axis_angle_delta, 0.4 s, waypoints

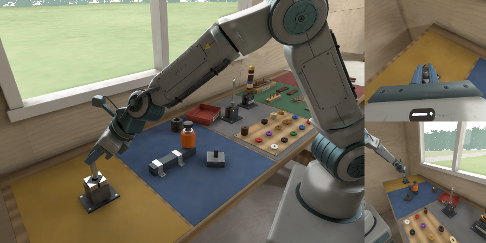R 625 326 997, 64 35 -68, 47 -88 -1, 15. Base. Camera 127 644 1381, 48 -74 -46, -84 -53 -2

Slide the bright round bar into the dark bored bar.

position: 0.3 0.2 -0.8; rotation: 0.57 -0.81 0.09 0.2; gripper: 0.0
base: 0.0 0.0 0.1
